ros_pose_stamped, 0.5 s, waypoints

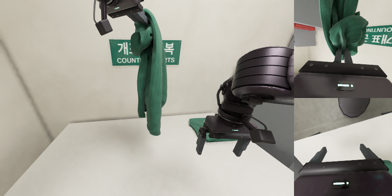R 388 -216 360, 0 0 -100, 0 100 0, 110. L 553 39 749, 84 -48 -26, 50 87 0, 8. Base. Head 3 24. Camera 144 3 651, 91 5 -41, 5 -100 0
right_pose: {position: {x: 0.3876, y: -0.2158, z: 0.3601}, orientation: {x: 0.000, y: -1.000, z: -0.001, w: 0.000}}
right_gripper: {position: 0.1100}
left_pose: {position: {x: 0.5528, y: 0.0390, z: 0.7488}, orientation: {x: 0.207, y: 0.765, z: -0.157, w: 0.589}}
left_gripper: {position: 0.0083}
base: {forward: 0.0000, left: 0.0000, turn_left: 0.000}
head: {pan: 0.054, tilt: 0.418}

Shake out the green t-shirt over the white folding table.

right_pose: {position: {x: 0.3882, y: -0.2141, z: 0.3602}, orientation: {x: 0.000, y: -1.000, z: 0.000, w: 0.000}}
left_pose: {position: {x: 0.5543, y: 0.0417, z: 0.7936}, orientation: {x: 0.199, y: 0.737, z: -0.168, w: 0.624}}
left_gripper: {position: 0.0049}
base: {forward: 0.0002, left: 0.0001, turn_left: 0.000}
head: {pan: 0.052, tilt: 0.420}
